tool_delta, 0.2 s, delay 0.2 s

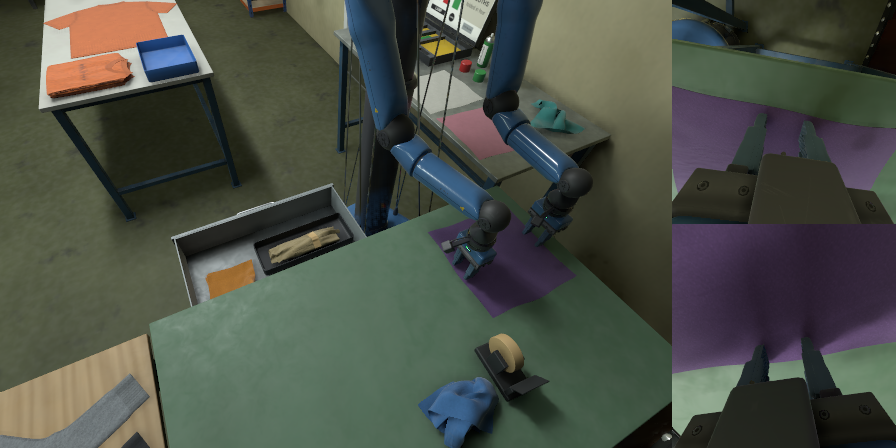R 371 832 515, 0 100 0, 42 0 -91, 40. L 610 832 629, 0 100 0, 43 0 -90, 40. Base. Camera 1007, 1 78 63, 100 -2 0

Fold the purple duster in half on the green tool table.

R500499502 L500499502
